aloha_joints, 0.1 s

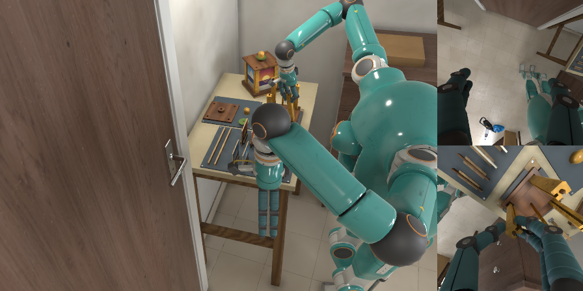R joints 60 111 -58 129 -81 81 -84, 281 -430 160, -15 -12 -98, 51 -86 3, 14, tips 0 -16 144, 12 15 146, -12 16 146. L joints 110 90 -61 98 -65 115 -49, 398 351 417, 0 -1 -100, 0 -100 1, 126, tips 0 75 145, 12 -74 147, -12 -74 147. Torso joints 466. Base. Camera 430 936 1111, 9 -74 -66, -100 -7 -5
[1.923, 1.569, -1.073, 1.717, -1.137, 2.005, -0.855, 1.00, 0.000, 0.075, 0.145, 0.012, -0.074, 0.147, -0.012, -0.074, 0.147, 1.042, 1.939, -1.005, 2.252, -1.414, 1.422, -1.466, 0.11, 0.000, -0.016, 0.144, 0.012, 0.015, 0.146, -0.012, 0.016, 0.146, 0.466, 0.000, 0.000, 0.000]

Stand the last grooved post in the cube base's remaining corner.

[1.923, 1.569, -1.073, 1.718, -1.136, 2.005, -0.855, 1.00, 0.000, 0.075, 0.145, 0.012, -0.074, 0.147, -0.012, -0.074, 0.147, 1.037, 1.937, -1.008, 2.254, -1.420, 1.415, -1.463, 0.00, 0.000, -0.006, 0.140, 0.012, 0.007, 0.143, -0.012, 0.007, 0.143, 0.466, 0.000, 0.000, 0.000]
